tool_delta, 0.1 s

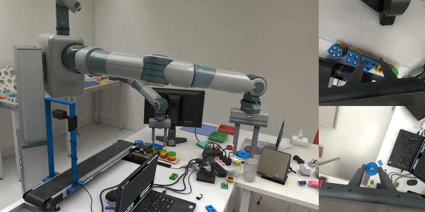R 338 414 905, 0 100 0, -96 0 28, 50. L 33 661 1501, 1 100 1, 100 -1 2, 57. Base. Camera 732, 1 26 96, 100 -5 0

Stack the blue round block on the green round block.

R500500500500500500490 L500500505500500500490 B500500500
